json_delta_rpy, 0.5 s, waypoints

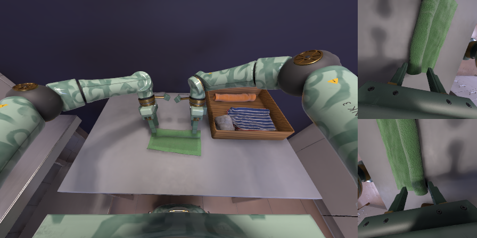R 475 -72 862, -36 4 -93, 93 -2 -36, 53. L 478 115 862, -36 -14 -92, -93 2 36, 50. Base. Head 0 52. Camera 152 0 1339, 61 0 -79, 0 -100 0

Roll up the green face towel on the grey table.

{"right": {"position": {"x": 6.0, "y": 1.0, "z": -22.8}, "rotation": {"roll": 0.1, "pitch": 9.8, "yaw": -0.9}, "grip": 0.45}, "left": {"position": {"x": 9.2, "y": -2.5, "z": -22.5}, "rotation": {"roll": 0.4, "pitch": 9.8, "yaw": -0.9}}, "base": {"forward": 0.0, "left": -0.1, "turn_left": 0.0}, "head": {"pan": 0.1, "tilt": 0.0}}
